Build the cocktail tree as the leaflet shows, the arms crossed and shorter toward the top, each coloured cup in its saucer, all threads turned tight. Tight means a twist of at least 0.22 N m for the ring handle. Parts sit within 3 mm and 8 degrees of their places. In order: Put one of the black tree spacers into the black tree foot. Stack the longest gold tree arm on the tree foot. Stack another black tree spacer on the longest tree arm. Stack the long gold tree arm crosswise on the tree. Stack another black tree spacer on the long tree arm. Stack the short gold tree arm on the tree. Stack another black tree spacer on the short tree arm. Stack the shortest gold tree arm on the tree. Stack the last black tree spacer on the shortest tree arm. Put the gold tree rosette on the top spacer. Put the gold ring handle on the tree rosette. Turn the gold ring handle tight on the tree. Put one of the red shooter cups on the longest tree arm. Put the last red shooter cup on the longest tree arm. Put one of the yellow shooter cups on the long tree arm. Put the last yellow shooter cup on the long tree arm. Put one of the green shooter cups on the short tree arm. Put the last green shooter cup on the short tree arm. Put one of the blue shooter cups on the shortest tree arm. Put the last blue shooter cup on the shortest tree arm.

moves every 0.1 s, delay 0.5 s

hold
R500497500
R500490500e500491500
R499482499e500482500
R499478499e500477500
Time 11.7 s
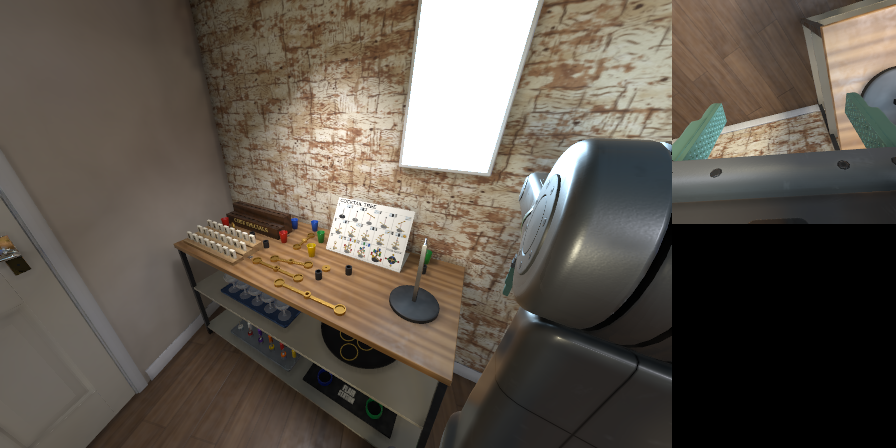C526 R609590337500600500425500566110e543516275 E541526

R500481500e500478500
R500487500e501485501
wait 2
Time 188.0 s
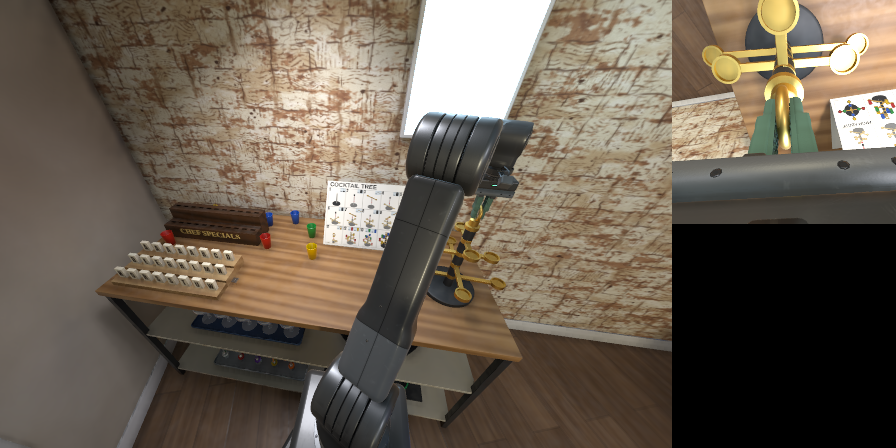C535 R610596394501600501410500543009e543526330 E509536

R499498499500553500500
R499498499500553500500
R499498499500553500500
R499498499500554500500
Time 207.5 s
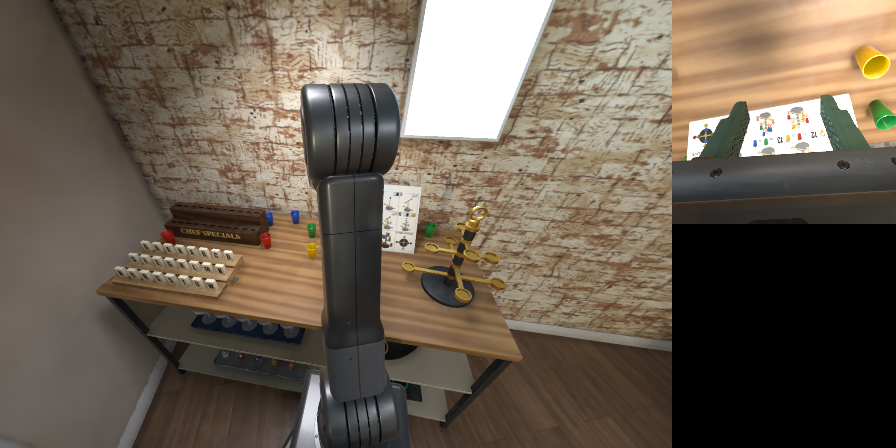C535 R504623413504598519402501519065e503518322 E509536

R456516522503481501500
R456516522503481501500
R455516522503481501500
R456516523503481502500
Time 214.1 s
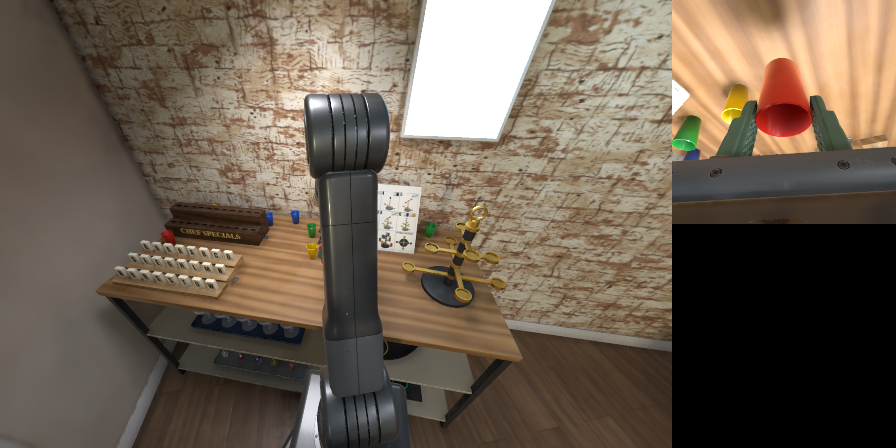C535 R497639399468594515459500409046e508519324 E509536

R548491470500497499500
R548491469500497499500
R548492470499497500500
R549494471499497500500
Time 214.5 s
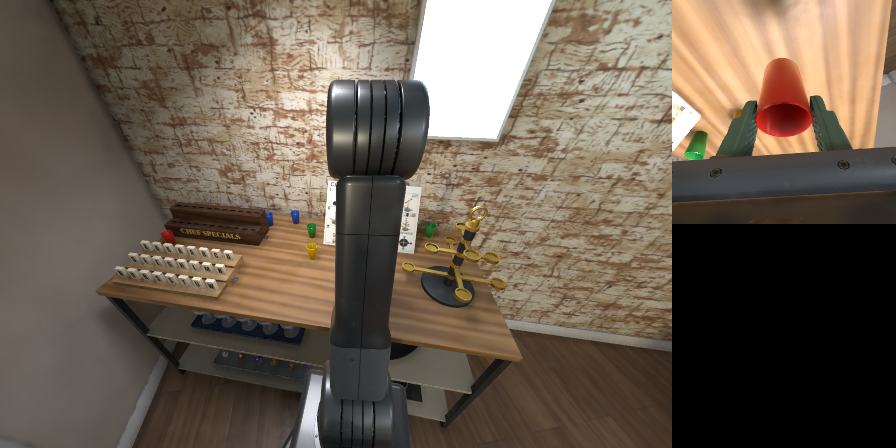C535 R517635386467594514462500407046e514516314 E509536

R550496472500498500500
R550498472500498501500
R550500472500498501500
R551502473500498501500
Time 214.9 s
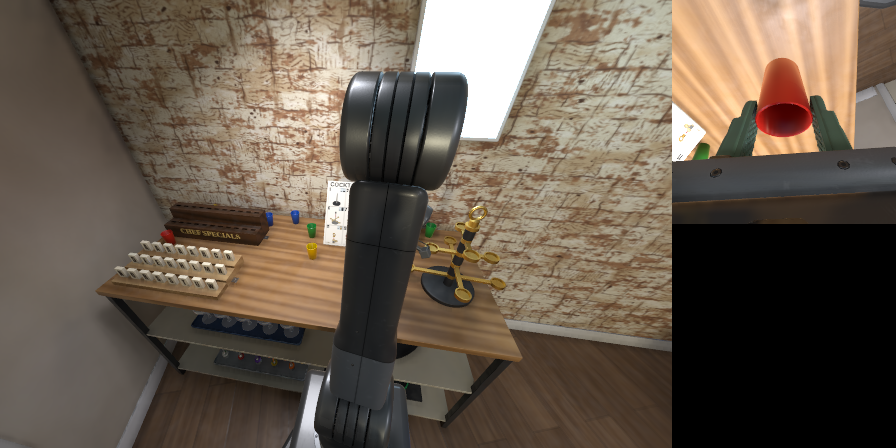C535 R537632373467594512466500406046e519514307 E509536

R551504475500498502500
R551507476500499502500
R551510477501499502500
R551512478501499503500
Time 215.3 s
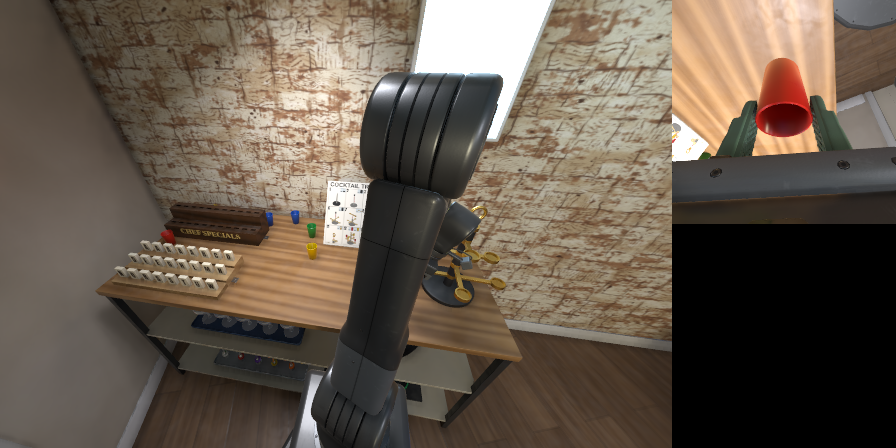C535 R558631361465593512469500405046e526515307 E509536

R551513480500500503500
R552514484500501503500
R553513491501501502500
R553511500501502501500
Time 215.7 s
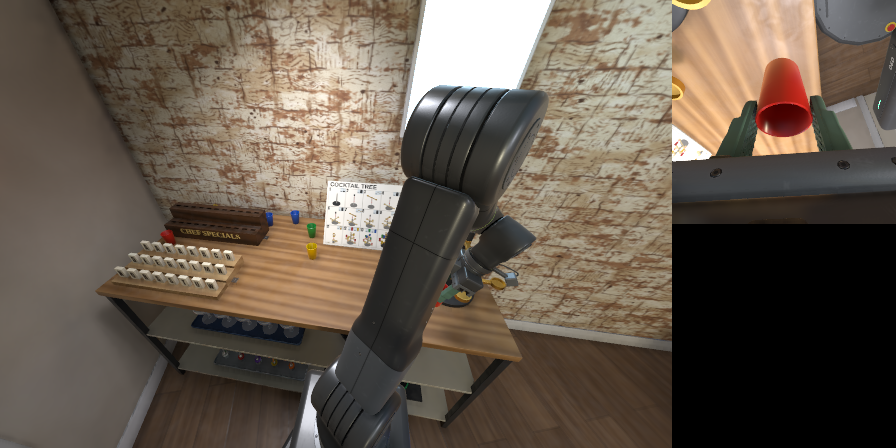C535 R583634349461591512471501404046e540519310 E509536

R552508511500503500500
R550506521500504499500
R545504531499505497500
R539501539499506496500
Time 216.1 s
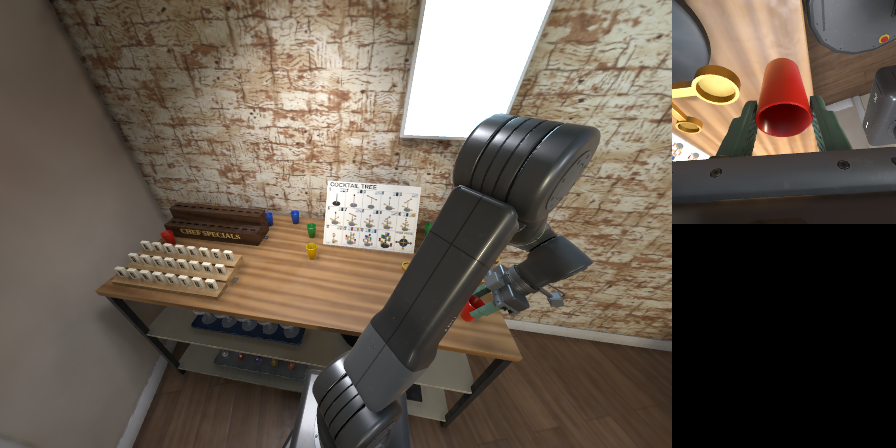C535 R603639344457589513470500405046e559527314 E509536

R534498546499506496500
R531496548499506496500
R529496548499506495500
R527497545499506495500
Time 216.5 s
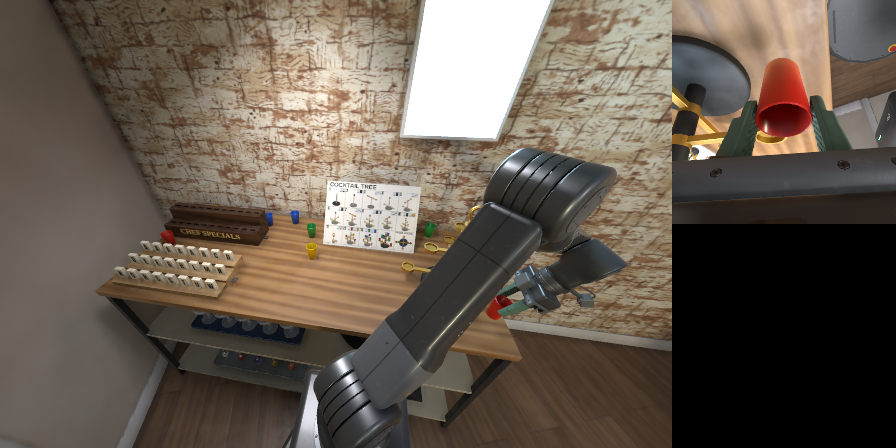C535 R624642352459590515465500406046e573539320 E509536

R521501536499505496500
R515507526499503498500
R508510515500502499500
R503511506500501499500
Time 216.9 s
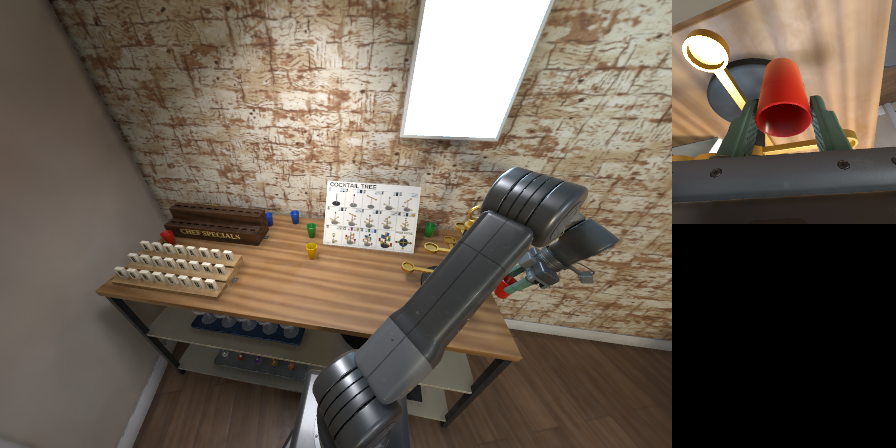C535 R640641374466593516456500410046e580549330 E509536

R500506501
hold
hold
hold
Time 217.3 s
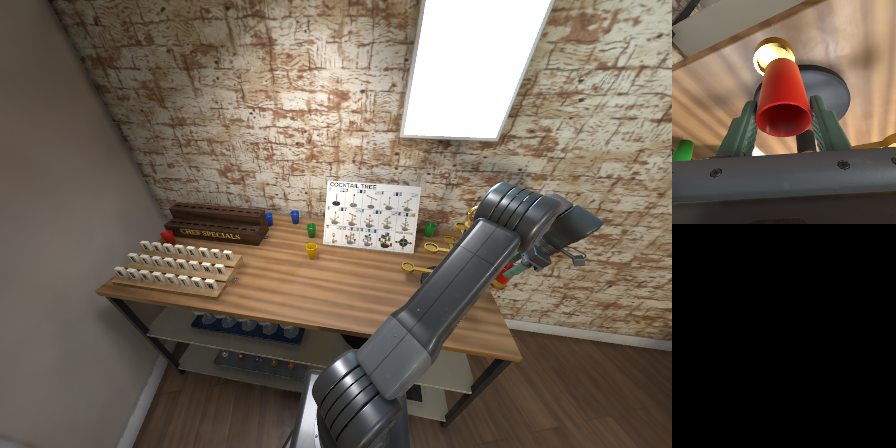C535 R646644384469594516453500412046e584559337 E509536

hold
hold
R497499499
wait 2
R499499499
hold
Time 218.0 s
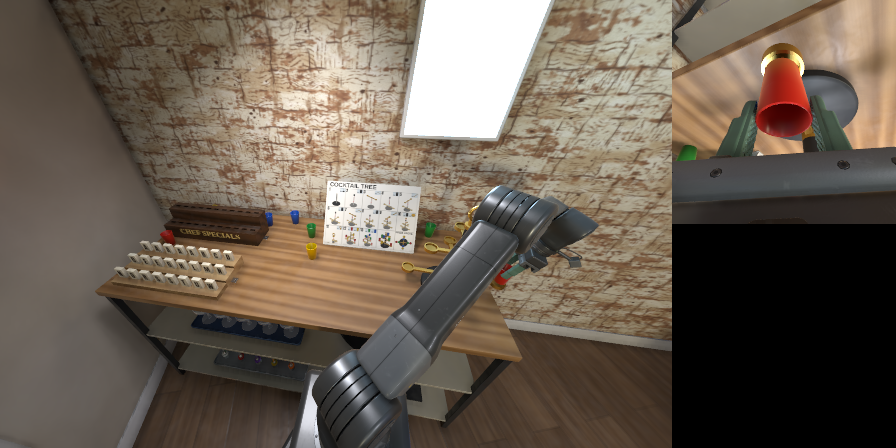C535 R646646384470594516452500412046e584559337 E509536

hold
R499501499
R499503499
R499505499
R499506500
R499505500
R499503500500500500517
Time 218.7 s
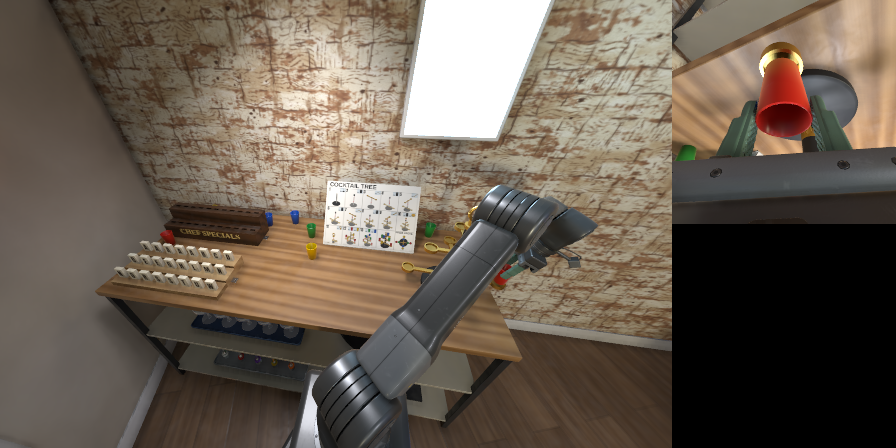C535 R646647384470594516452500412046e584559337 E509536

R499501499
hold
hold
hold
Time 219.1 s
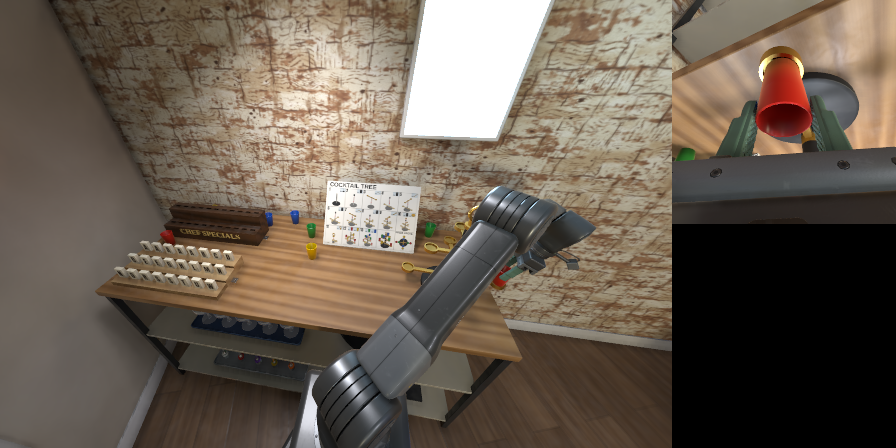C535 R646649384470594516452500412046e584560338 E509536

hold
R499493499
R499485499
R497474495
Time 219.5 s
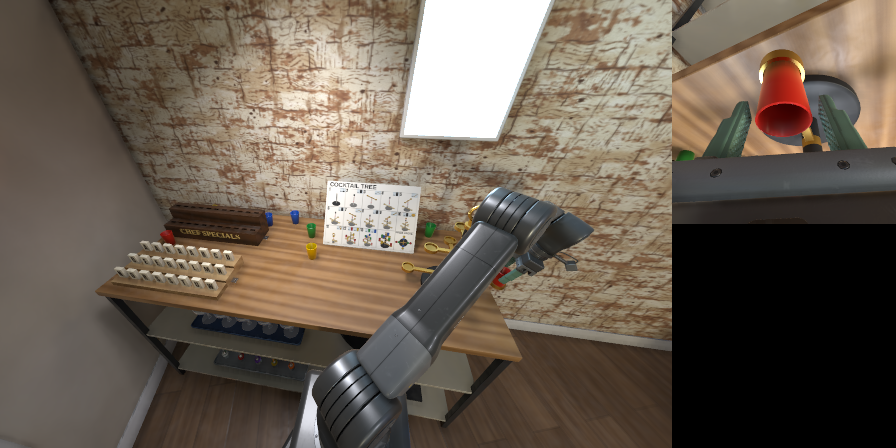C535 R646650384470594516452500412063e585560338 E509536

R494466489500500501500
R491463481501501501500
R486465475501502502500
R477470471501503501500
R469477468500505501500
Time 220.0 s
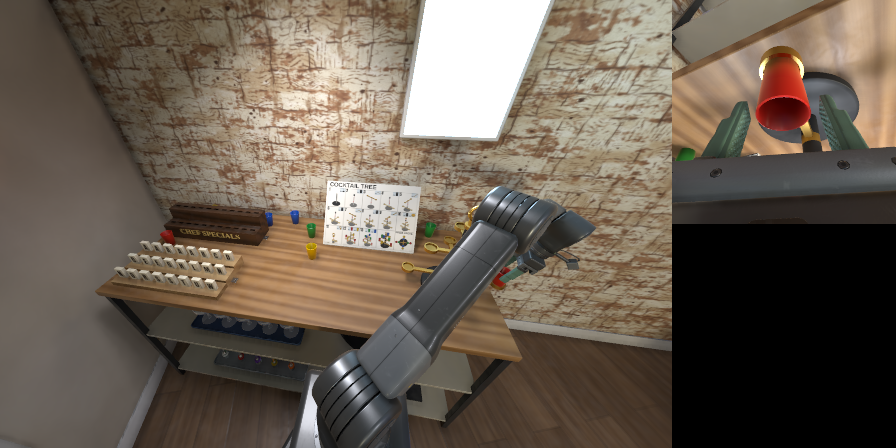C535 R646646384470594516452500412063e583558337 E509536

R461483467499506500500
R455489468499506499500
R452494470499506498500
R450498472499506499500
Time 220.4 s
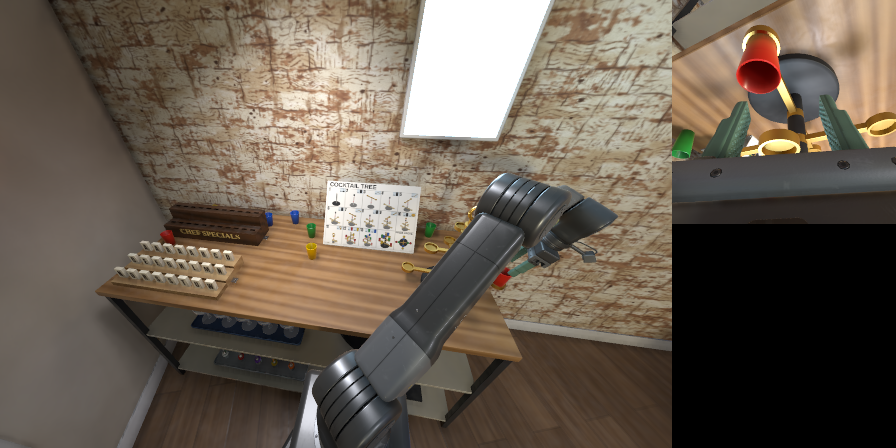C535 R641631376468593518450500413063e576545328 E509536

R448501478498507499500
R446502485498507499500
R445504496499507499500
R445506506499507499500
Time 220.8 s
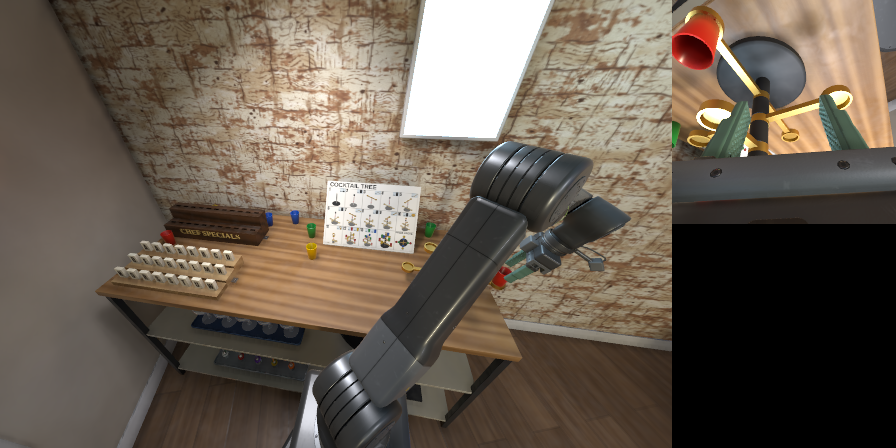C535 R624625362471594520443500418063e560529317 E509536

R448508517499507499500
R450509525499506500500
R454510531500505500500
R457510535500505500500
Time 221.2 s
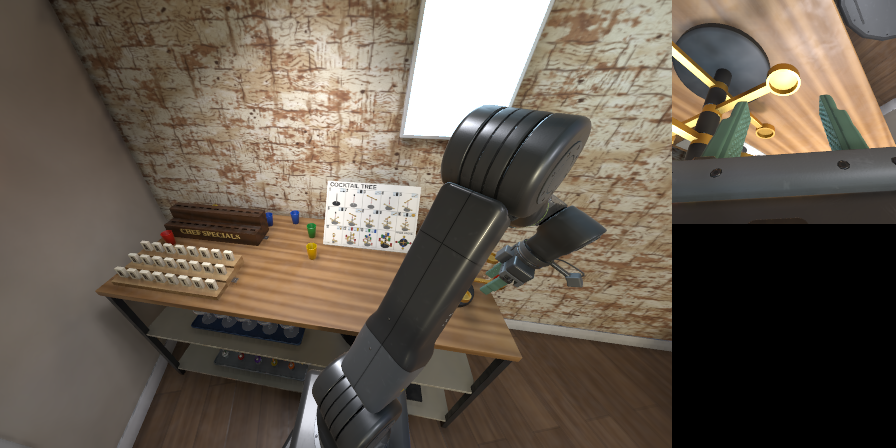C535 R602626354475594521435500424063e543519309 E509536

R458510537500505501500
R458511537501505501500
R458511537501504500500
R458511536501504500500
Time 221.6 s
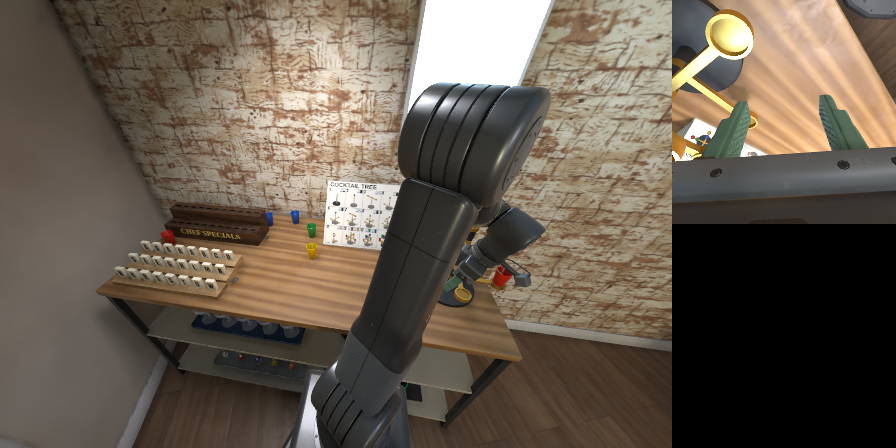C535 R581630362478595522427500431063e532516309 E509536

R457511536501504501500
R457512535501504501500
R457511535501504501500
R457511535501504501500
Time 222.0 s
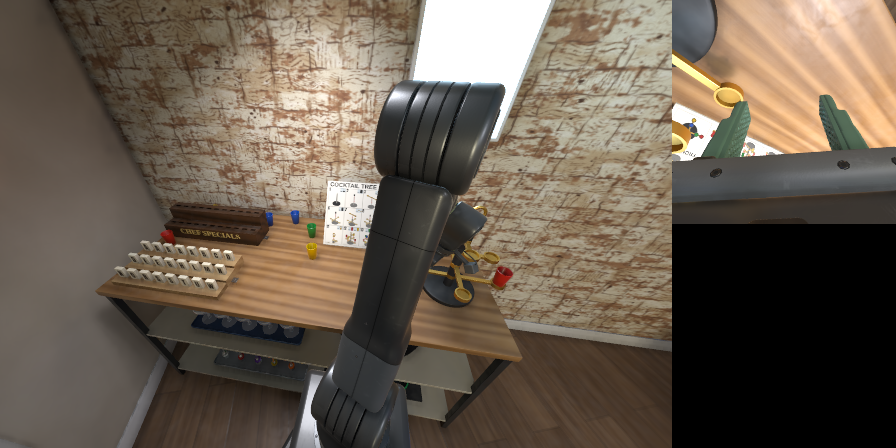C535 R563635378480595524423500437063e526517314 E509536

R457511535501503500500
R457512534501503500500
R459510531501503501500
R465509526501503501500
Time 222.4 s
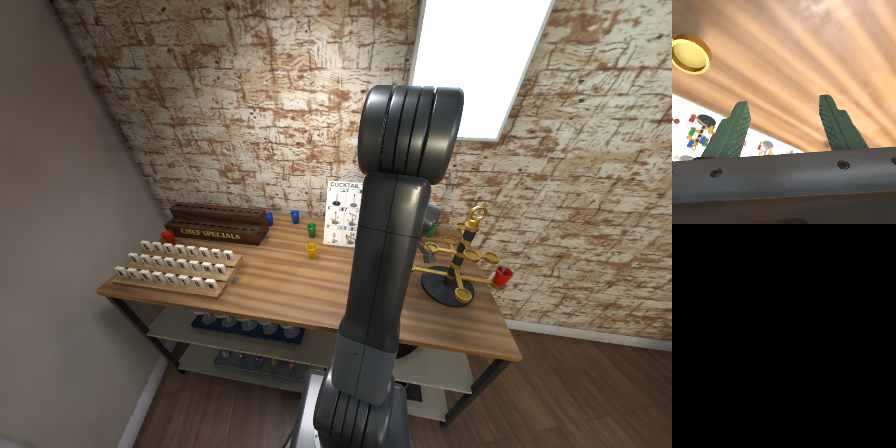C535 R542641395481595526418500442063e521519322 E509536

R475506519
R485504511
R493501505501500500500
hold
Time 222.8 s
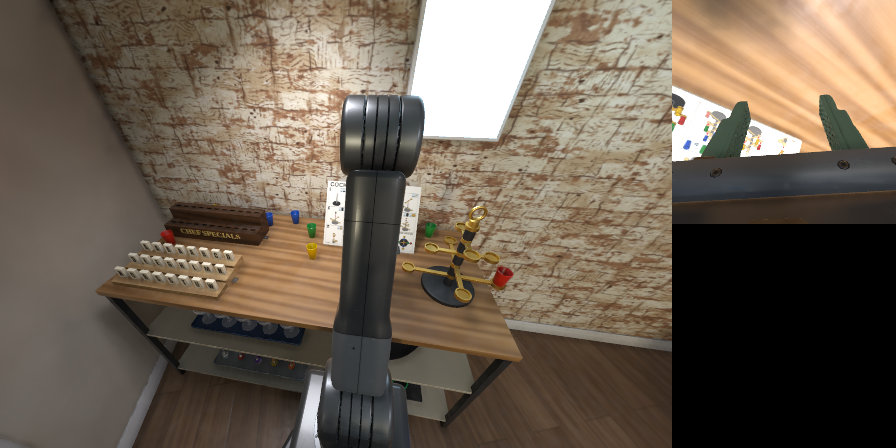C535 R526645408482595527416500446063e515522332 E509536

hold
hold
hold
hold
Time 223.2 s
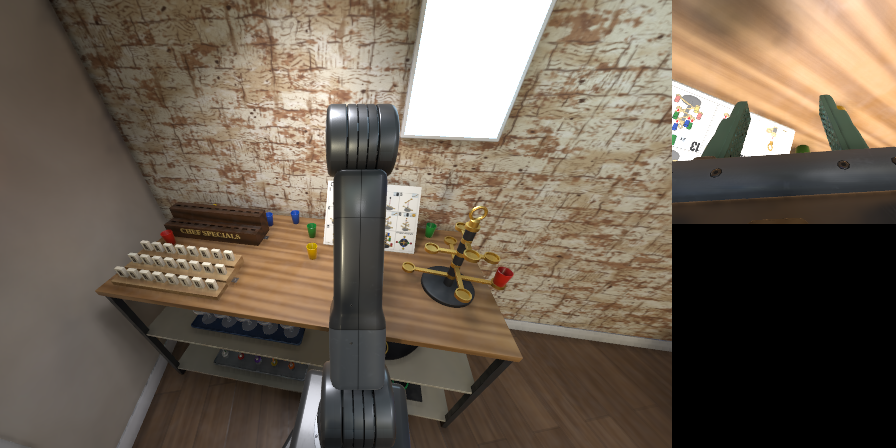C535 R516648415482594528415500448063e511525336 E509536

R501499499
R502500499
hold
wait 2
B500503500
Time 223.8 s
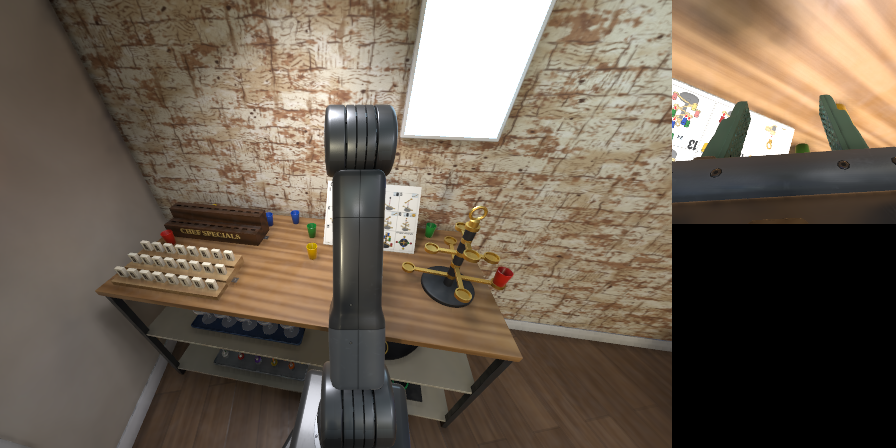C535 R516648415482594529415500448063e511525336 E509536

B500510500
R499499499 B500521500
B501533500
B501544500
B501552501
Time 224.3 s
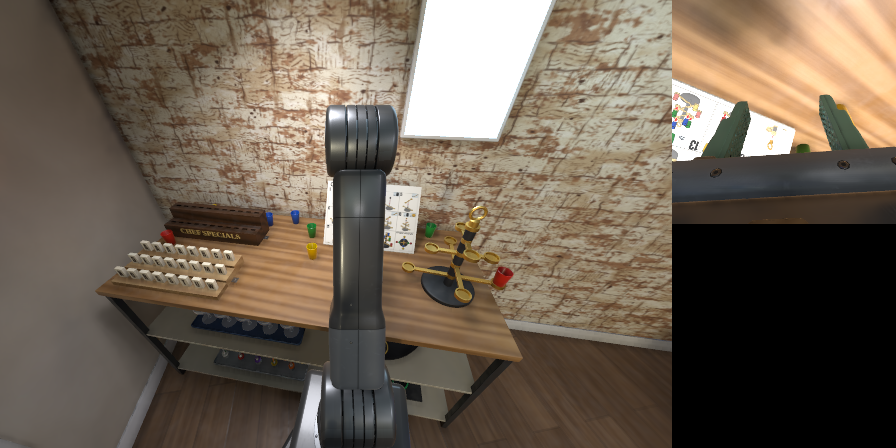C535 R516648415482594529415500448063e511525337 E509536

B501558501
B501562500
B501566500
B501567500
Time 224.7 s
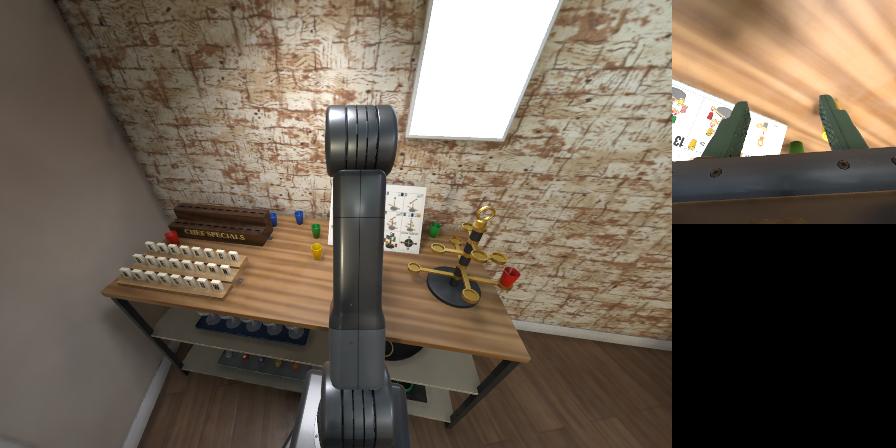C535 R516648415482594529415500448063e508525337 E509536

B501566501
B501563501
B501558501
B501551500
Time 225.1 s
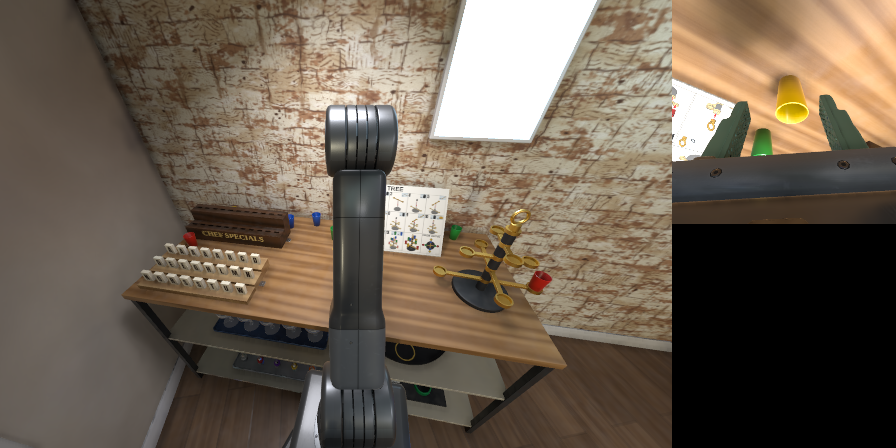C535 R516648415482594529415500448063e511525337 E509536

B501542500
B501532500
B500522500
B500511500
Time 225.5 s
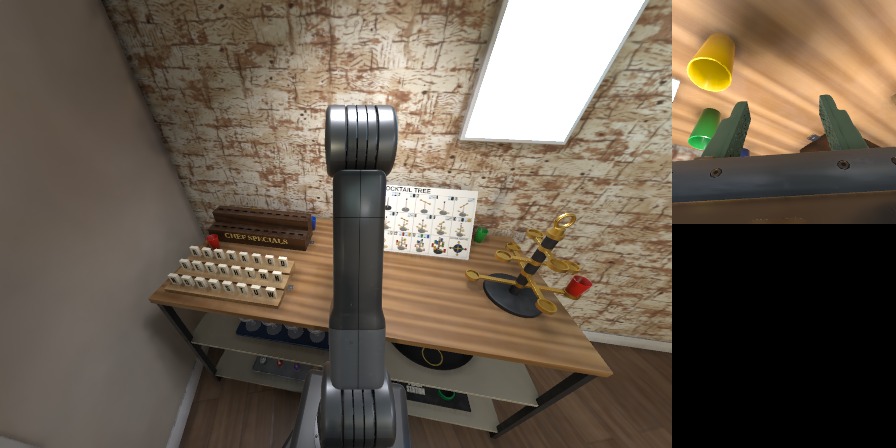C535 R517648415482594529415500448063e512525336 E509536

hold
hold
hold
hold
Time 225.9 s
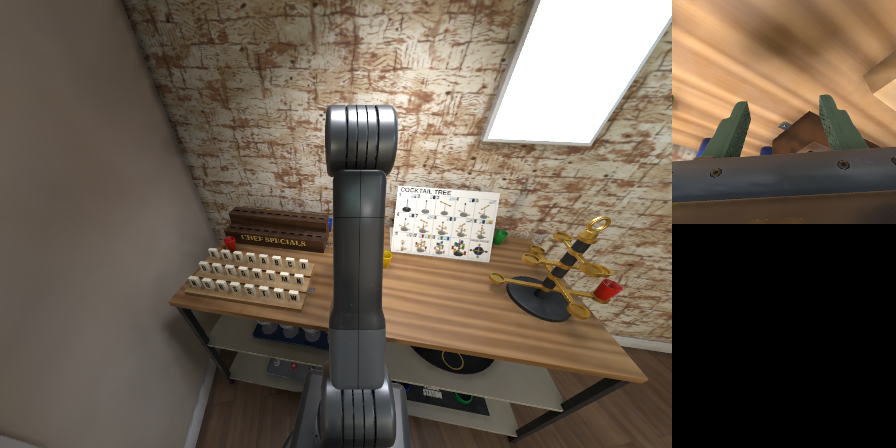C535 R517648415483594529415500448063e511525336 E509536

R494499500500501500500
R486500502500502500500
R474500505500503500500
R463500508500505500500
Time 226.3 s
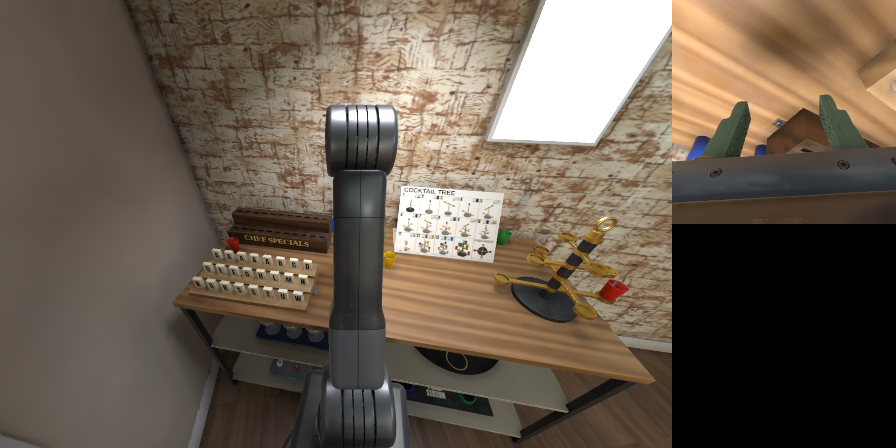C535 R516648415482594529415500448063e511525337 E509536

R453500510500507500500
R448501512500507500500
R446501512500507500500
R445500512500508500500
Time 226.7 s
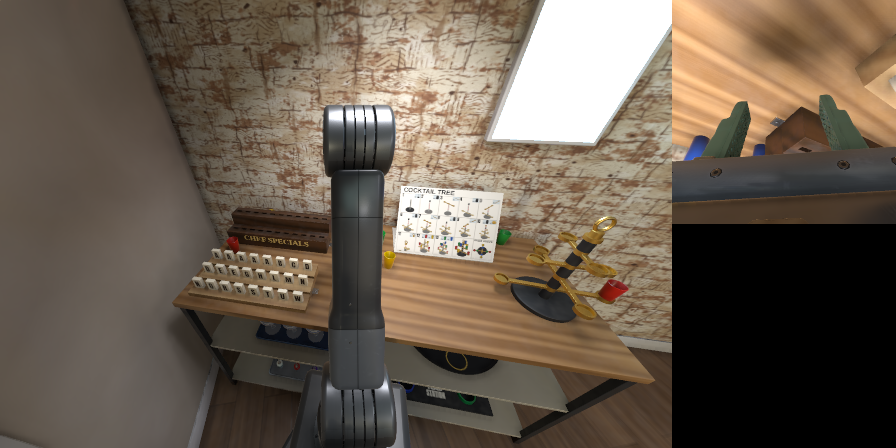C535 R512648416483594529414500449063e508525337 E509536

R445500512501508500500
R446500512501507500500
R446501512500507501500
R446500513500508501500
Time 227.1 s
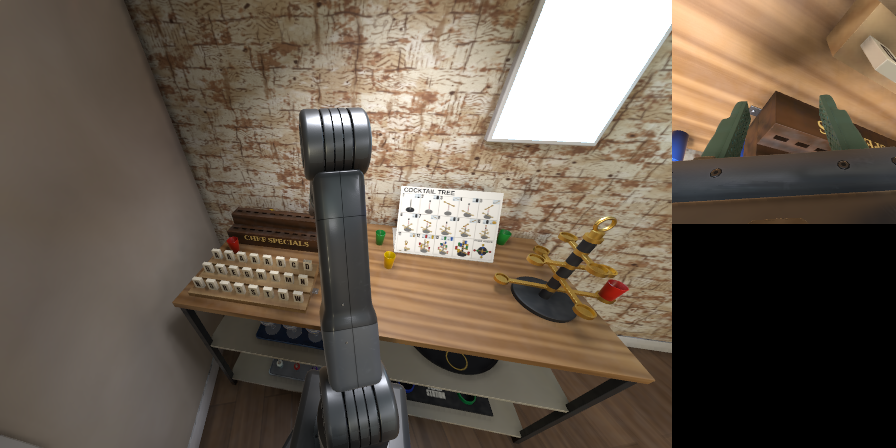C535 R489649422487594530409500459063e498527339 E509536

R447500513500508500500
R447500512500507500500
R447500512500507501500
R447500513500507501500
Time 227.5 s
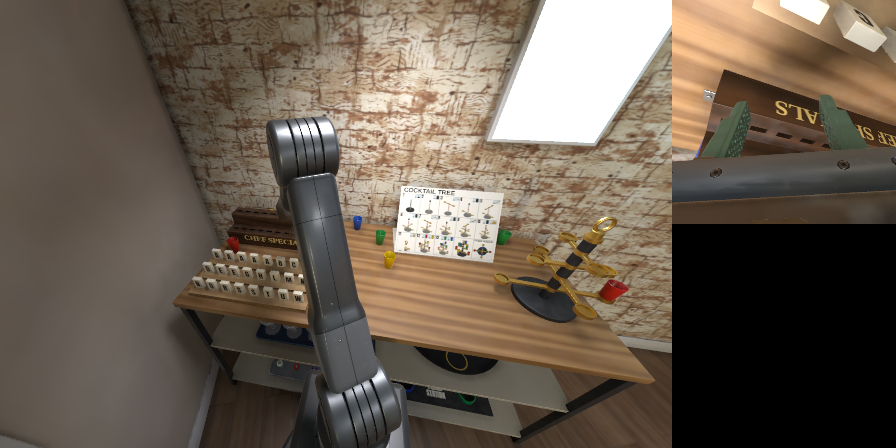C535 R465649428490594532405501470063e485532342 E509536

R447502513500507500500
R446503513501507500500
R446504512501506501500
R447504512501506501500
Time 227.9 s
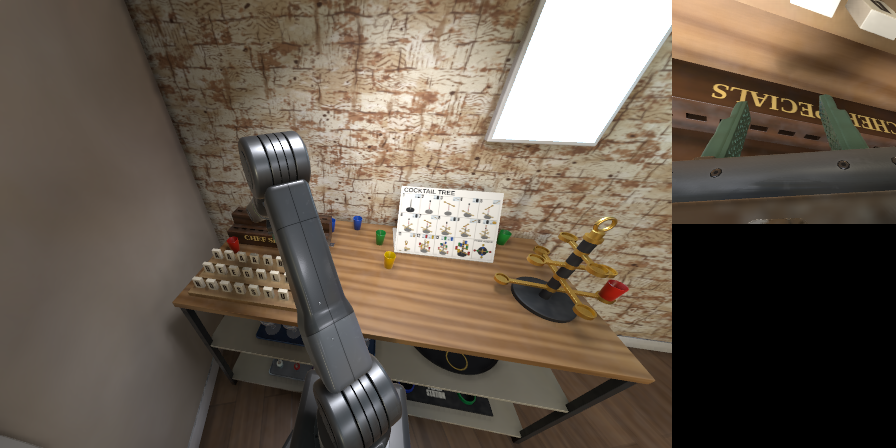C535 R442650433494595532402501481063e472539345 E509536

R447505512501505501500
R447506511501504500500
R451506509
R457505507501501501500
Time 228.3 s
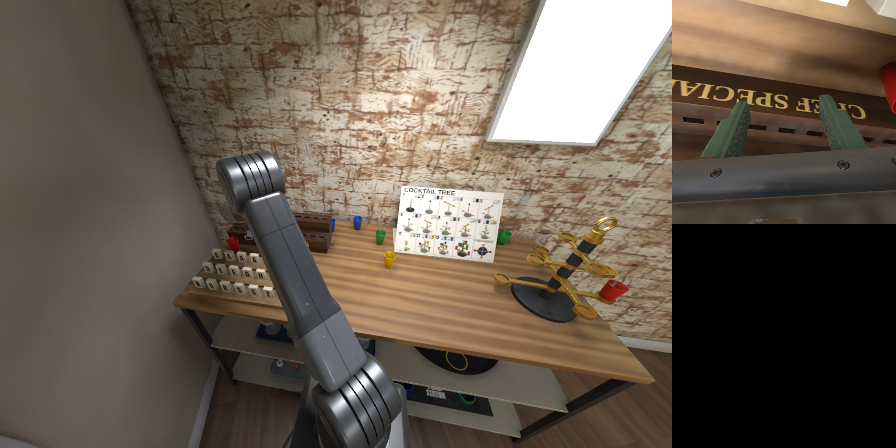C535 R422651439498594533401501490063e459551349 E509536

R470503505
R482502503
R492500501
hold
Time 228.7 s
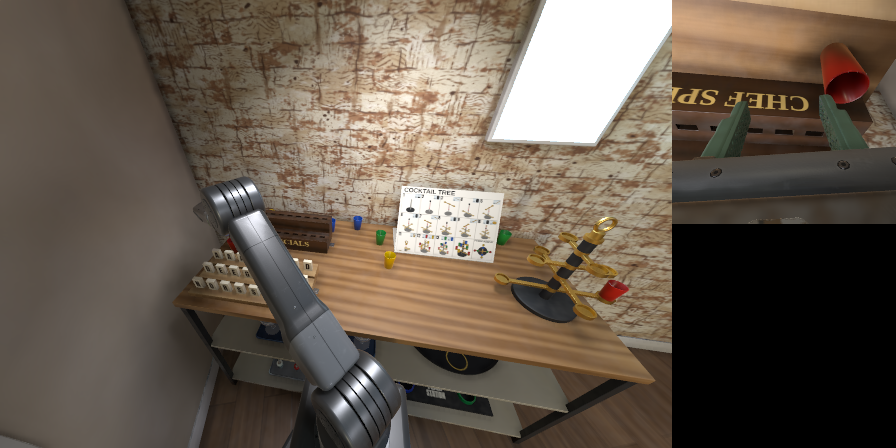C535 R399654444500594533400501497063e445568353 E509536

hold
hold
hold
hold
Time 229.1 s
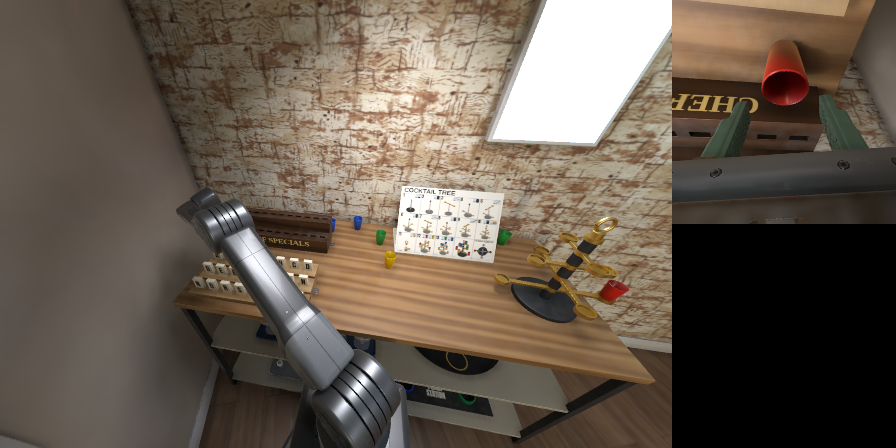C535 R387656446499594534400500498063e440577354 E509536

R502498500
hold
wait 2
R501504499500500500495
R502510499
